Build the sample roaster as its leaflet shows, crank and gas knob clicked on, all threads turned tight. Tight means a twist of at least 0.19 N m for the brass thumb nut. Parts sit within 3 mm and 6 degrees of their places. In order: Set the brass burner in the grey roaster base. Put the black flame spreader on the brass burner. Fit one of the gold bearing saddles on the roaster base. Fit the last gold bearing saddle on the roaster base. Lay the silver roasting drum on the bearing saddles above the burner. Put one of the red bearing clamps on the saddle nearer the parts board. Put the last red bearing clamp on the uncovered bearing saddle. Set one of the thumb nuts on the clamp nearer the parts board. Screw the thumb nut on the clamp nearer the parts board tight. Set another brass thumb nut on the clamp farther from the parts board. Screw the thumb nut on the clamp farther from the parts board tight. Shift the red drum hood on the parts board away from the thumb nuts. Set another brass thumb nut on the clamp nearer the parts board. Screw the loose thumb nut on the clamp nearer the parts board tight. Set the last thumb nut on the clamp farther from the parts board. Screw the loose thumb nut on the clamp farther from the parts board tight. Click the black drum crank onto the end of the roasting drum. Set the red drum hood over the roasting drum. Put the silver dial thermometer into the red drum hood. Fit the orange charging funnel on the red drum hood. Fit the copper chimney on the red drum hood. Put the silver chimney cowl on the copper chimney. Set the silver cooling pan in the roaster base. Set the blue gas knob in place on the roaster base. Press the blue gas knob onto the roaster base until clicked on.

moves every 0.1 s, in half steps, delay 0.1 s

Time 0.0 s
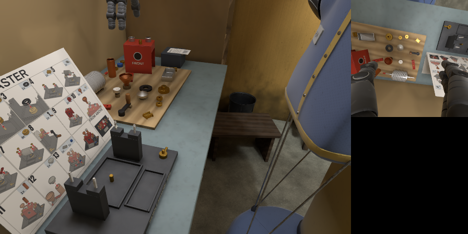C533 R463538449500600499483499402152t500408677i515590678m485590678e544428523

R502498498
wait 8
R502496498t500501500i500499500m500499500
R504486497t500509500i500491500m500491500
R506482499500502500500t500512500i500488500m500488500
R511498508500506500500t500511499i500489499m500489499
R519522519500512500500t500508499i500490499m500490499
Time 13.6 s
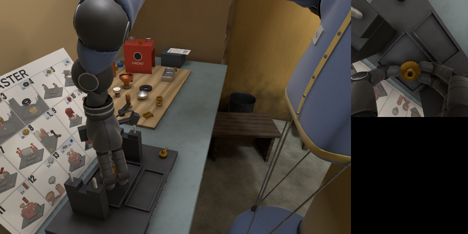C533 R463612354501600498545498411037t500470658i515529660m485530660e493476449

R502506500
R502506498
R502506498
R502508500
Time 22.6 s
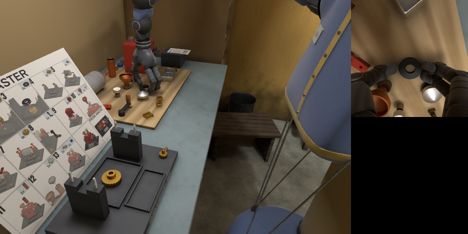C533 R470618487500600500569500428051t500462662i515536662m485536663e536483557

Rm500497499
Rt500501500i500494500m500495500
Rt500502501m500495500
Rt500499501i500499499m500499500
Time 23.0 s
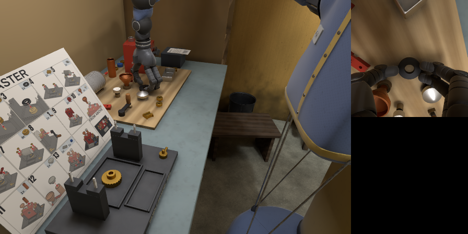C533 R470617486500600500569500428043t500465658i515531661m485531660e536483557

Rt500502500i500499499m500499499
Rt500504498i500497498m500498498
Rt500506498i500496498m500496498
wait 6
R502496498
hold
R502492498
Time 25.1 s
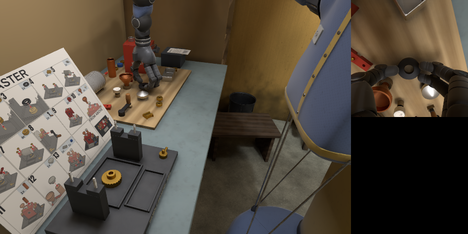C533 R470615486500600500569500428043t500464660i515530660m485530660e537482557

R501452496e512474500
R502434484500498500500
R501432467500496500500
R497438442500492500500
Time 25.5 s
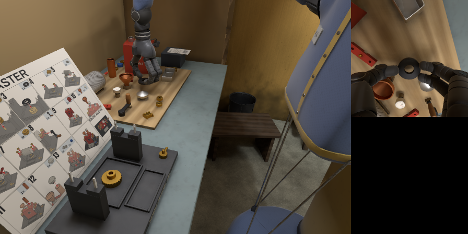C533 R470607485500600500570500428043t500465659i515530661m485530660e539477557

R497446422500490500500e469466454
R496456406502490500500
R496466402500490500500
R495476400500488500500e452486438
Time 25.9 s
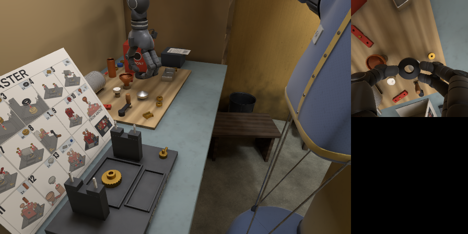C533 R469595467500600500575501434043t500465659i515530661m485530660e530468544

R495480400500488500500e452486434
R497480395500488500500e452488432
R497480397498488500500e456490432
R497480397498488500500e457492430
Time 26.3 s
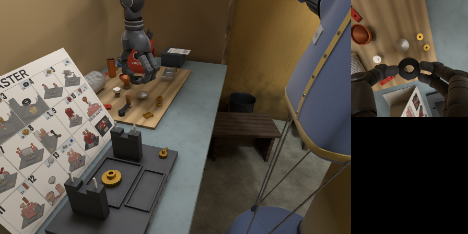C533 R468591448500600501580501440043t500465659i515530661m485530660e522465533

R495482398500488500500e459492427
R495482398500488500500e461494425
R495482398498488500500e465494424
R497480397498488500500e467494424
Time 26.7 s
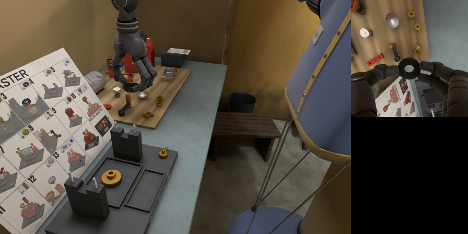C533 R466588426500600501585500447043t500465659i515530661m485530660e513462515

R497480397500488500500e468496420
R497482397500490500500e470496418
R497482395498490500500e474496417
R495480398498488500500e478496416
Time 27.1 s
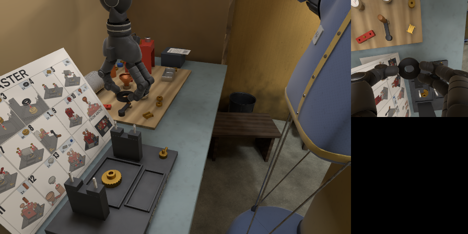C533 R465584404500600500589500455043t500465659i515530661m485530660e506460497

R495482398500488500500e479498414
R495484398500488502500e483498412
R497486397498488502500e485500411
R497496397498488500500e485508411
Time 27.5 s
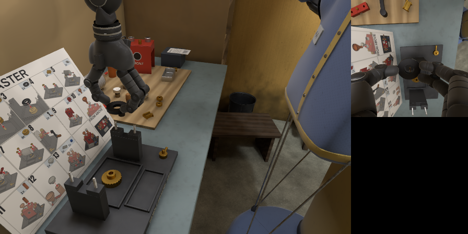C533 R464581382500600500593500463043t500465659i515530661m485530660e502458477

R497510399498488500500e485516409
R497536410500490502500
R497558426500492502500
R499572452498494500500
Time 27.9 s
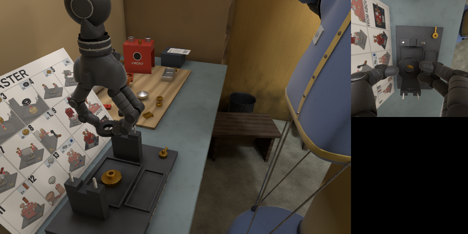C533 R463584361500600500596500471043t500465659i515530661m485530660e499461457

R501574478
R503564495
R502548500
R502534500
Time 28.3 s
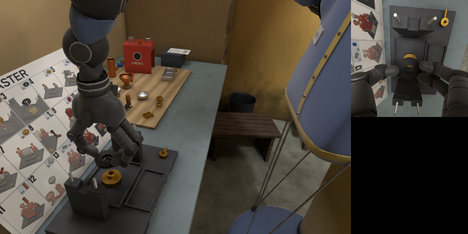C533 R463600354501600500596499474043t500465659i515530661m485530660e494472450

R502528500500500502500
R502516502
hold
R502498500
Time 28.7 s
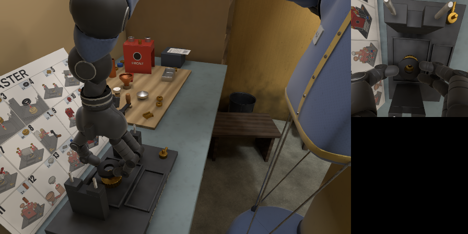C533 R463606354500600500596500474043t500465659i515530661m485530660e493476449

hold
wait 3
R502502500e500502498
R504506499e498506500
R504506499500500498500e498506500
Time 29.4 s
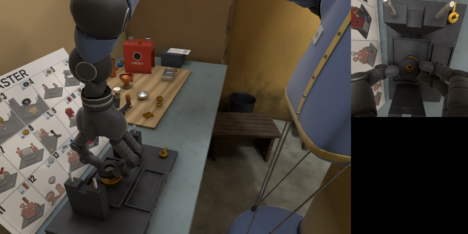C533 R463607354500600500596500474043t500465659i515530661m485530660e493476449

R504506499
R502506498
R502508498
R502508498
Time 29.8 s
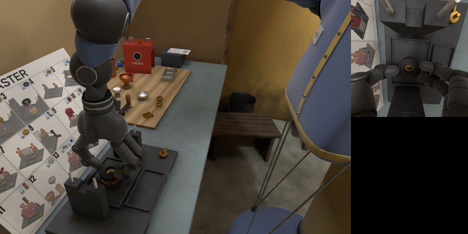C533 R463609354501600500596499474043t500465659i515530661m485530660e493477449

R502508500
R502506500
R502506500
R502508500
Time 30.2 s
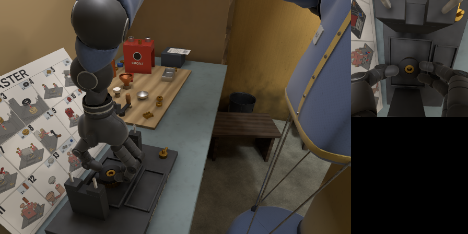C533 R463611354501600500596499474043t500465659i515530661m485530660e492479449

R502506500
hold
R502498500
hold
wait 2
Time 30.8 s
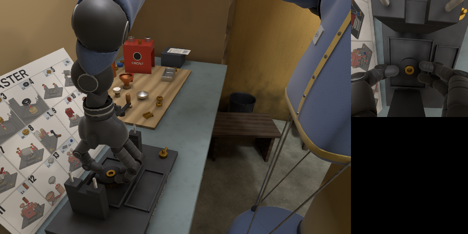C533 R463612354501600500596499474043t500465659i515530661m485530660e492479449

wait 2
Rt500503499i500498500m500498500
R502498498t500499500i500499500m500499500
Rt500499501i500502500m500502500
Rt500497505i500503500m500503500
Rt500497507i500505500m500505501
Rt500497506i500507505m500507506
Rt500498503
Rt500499500m500503503
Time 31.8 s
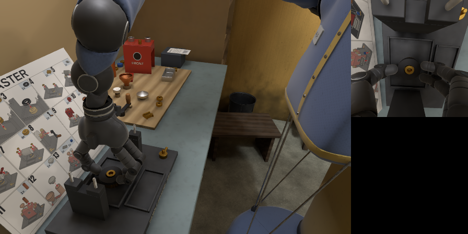C533 R463612354501600500596499474054t500461666i515537664m485537664e492479449

Rt500501496
Rt500501497
R502492500t500500499
R502482500
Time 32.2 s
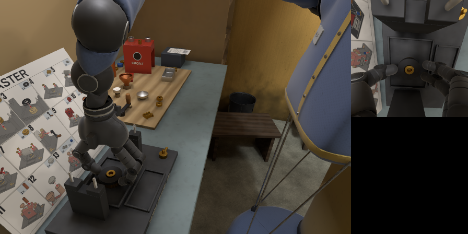C533 R463612354501600500596499474055t500461664i515539666m485538666e492479449

R502472500
R502464498
R502468498
hold
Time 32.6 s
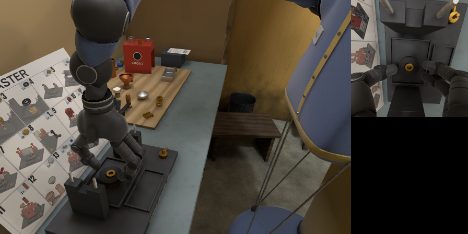C533 R463606354501600499596499474055t500461664i515539666m485538666e493475450

hold
R500498500
hold
hold
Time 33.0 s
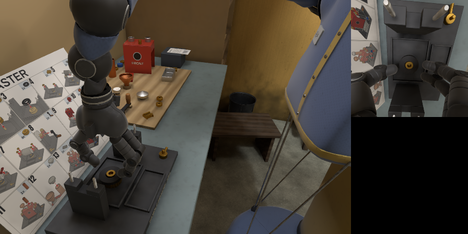C533 R463605354501600500596499474055t500461664i515539666m485538666e493475450

hold
R504498499
hold
R502498500
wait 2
R502476500t500508494i500491494m500492494
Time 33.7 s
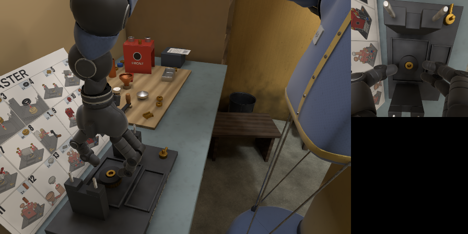C533 R463605354501600500596499474055t500461664i515539666m485538666e493475450

R502452500t500507497i500497499m500497499
R502424500t500512496i500491498m500491498
R502406500t500502498i500498498m500498498e522444509
R503398506500496500500t500503499i500498499m500499499e526436512
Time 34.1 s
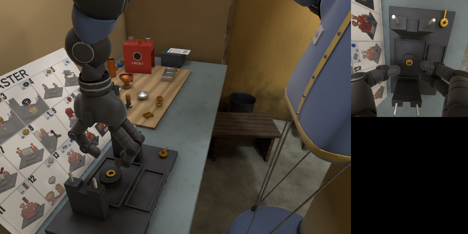C533 R463596354501600499596499474041t500469660i515533663m485533663e495470451

R507402517500492500500t500505497i500491494m500491494e528440522
R510418541500484500500t500502500i500496499m500496499e527446543
R512440567500476498500e525452561
R517476584500470498500i500501501
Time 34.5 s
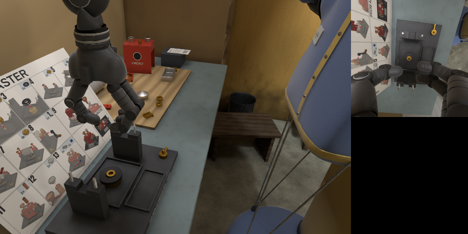C533 R465574361500600499598500483030t500473658i515526659m485526659e503453461

R520508592502466500500
R520532592502464500500
R521542586500466498500
R521546586500468498500e508512570
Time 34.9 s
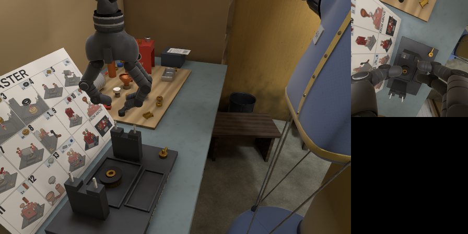C533 R468576378500600499600500505032t500472659i515526660m485527660e505451475

R519546586502468500500
R518544584502468500500
R519546586500468500500
R519546586500468500500e512518569
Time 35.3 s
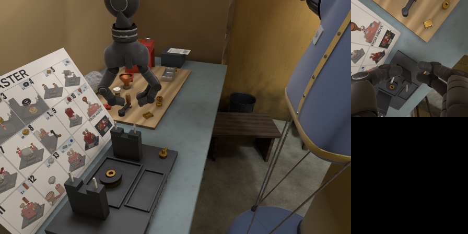C533 R472586397500600500596500529032t500472659i515526660m485527660e507453490

R519546586502466500500e513516563
R520546584502468500500e515516560
R520546580500470500500e517516560
R517544572500472500500
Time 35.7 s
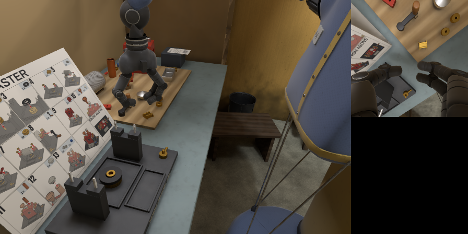C533 R475597417500600500585500552032t500472659i515526660m485527660e511457505

R513540559500476500500
R510536543502484500500
R508532529502490500500
R506526513500494500500
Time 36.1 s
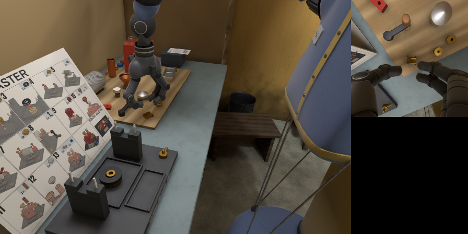C533 R478607430500600500575500566032t500472659i515526660m485527660e513461514

R503522504
R502512500
hold
hold
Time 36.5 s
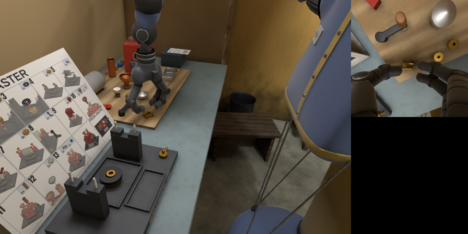C533 R479612432500600499573500568032t500472659i515526660m485527660e512464516

hold
hold
R499510496
R497520492
R497522492
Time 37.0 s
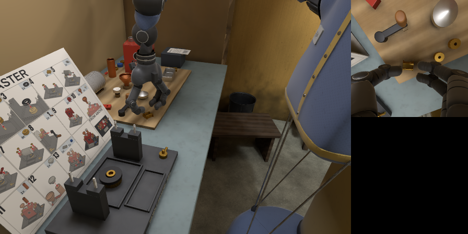C533 R478613432500600500573500568032t500472659i515526660m485527660e512465516

R499516496
R502512498e493510493
R502508498
hold
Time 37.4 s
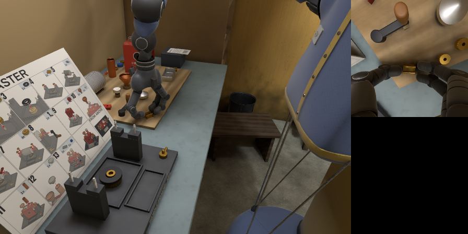C533 R478617432500600500573500568032t500472659i515526660m485527660e510468514

hold
hold
Rt500506500i500495500m500495500
hold
Ri500495500m500495500
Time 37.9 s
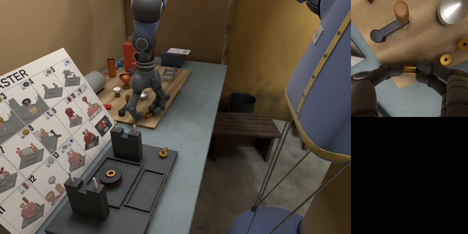C533 R478618432500600500573500568026t500475659i515524660m485524660e510468514

Rt500503500i500495500m500495500
Rt500497500i500500501m500495500
Rt500500498i500498499m500498499
Rt500504497i500497498m500497498
hold
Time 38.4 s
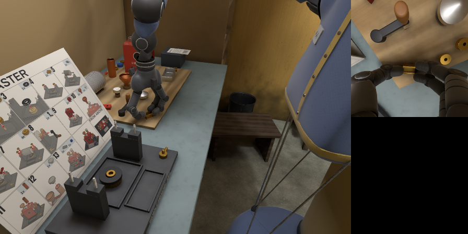C533 R478618431500600500573500568022t500476658i515520660m485520660e510468514

Rt500504498i500498499m500499499
Rm500498499
R502494498t500504498i500497498m500498498
R502492498t500506498i500495498m500496498
R502486498
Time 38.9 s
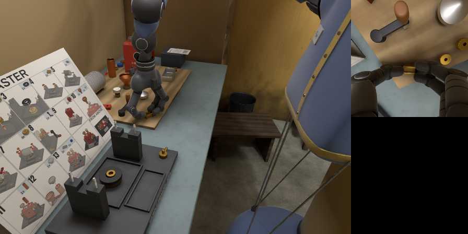C533 R478617431500600500573500568021t500477658i515521660m485521660e510468514

R501478496
R500470488502496500500t500506497m500495498
R496462476502492500500
R494456460500488500500t500507497i500494498
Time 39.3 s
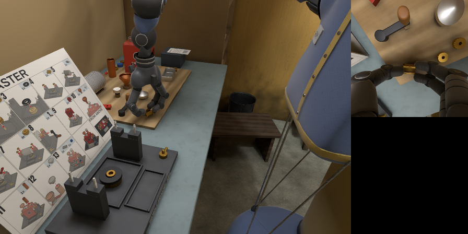C533 R478613430500600500572500570021t500477659i515521660m485521660e511464512

R492450447500486500500t500508496m500494498
R490444435500482500500e497464450
R489438423500478500500i500493497e497458440
R487434415500476500500e497462436
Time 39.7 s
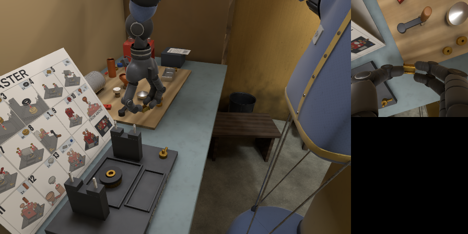C533 R476602418500600500563500578021t500477659i515521660m485521660e510456501

R487434413500476500500e497464436
R487436413500476500500e498466434
R485438415500476500500e500468433
R487442411498474500500e500472429
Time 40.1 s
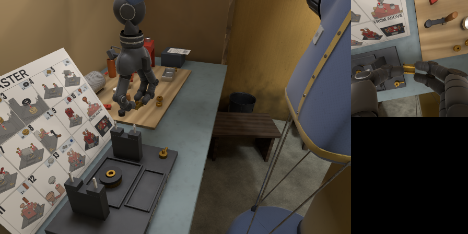C533 R473589402500600500550500587021t500477659i515521660m485521660e510449490

R486450407498472500500e499476425
R487474413498476500500
R490510431500482500500
R494534456500488500500
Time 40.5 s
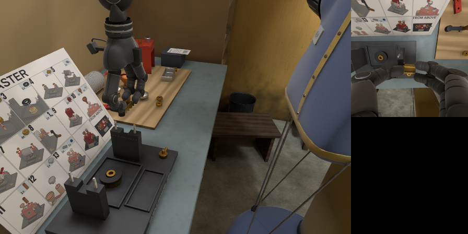C533 R470580383500600500532500595021t500477659i515521660m485520660e510444473

R499544480
R501540496498498502500
R502530500
R504518499
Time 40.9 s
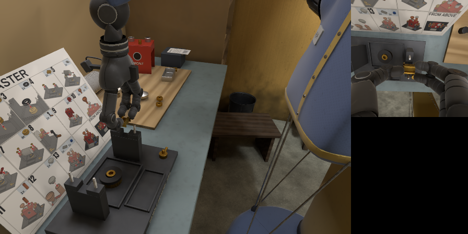C533 R469588377500600500526500597021t500477659i515521660m485520660e506449467

hold
R502500498
hold
hold
R502498498
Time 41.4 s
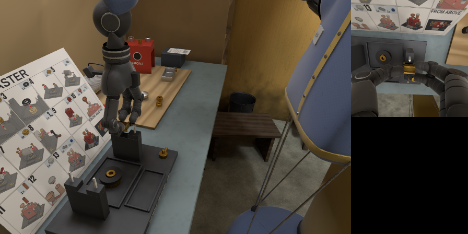C533 R469591377500600499526501597021t500477659i515521660m485520660e505451467

R504502497
R503504495
R503504495500500498500
R504504497
R504506497
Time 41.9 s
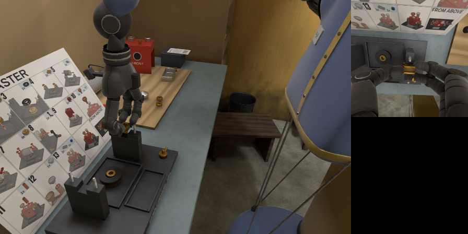C533 R469592377500600499526501597021t500477659i515521660m485520660e504452467

R502508498
R502508498
R502506498
R502506498
